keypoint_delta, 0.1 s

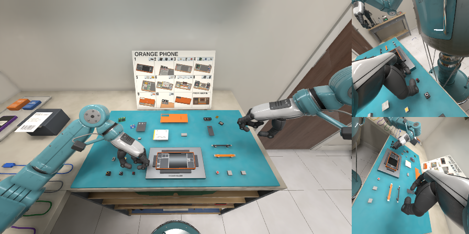R 246 315 233, 0 100 0, -91 0 42, 13, tips 17 27 106, 17 67 108, 6 43 74. L -144 434 166, -3 93 -36, -100 0 9, 8, tips 17 -30 107, 18 -63 108, 6 -44 75. Base. Head 0 46. Camera 467, 0 72 70, 100 0 0

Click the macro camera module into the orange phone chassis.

R500500500504500499496500502t500500500i499500500m500500500 L501508502493498496502498495t500500500i500500500m500500501
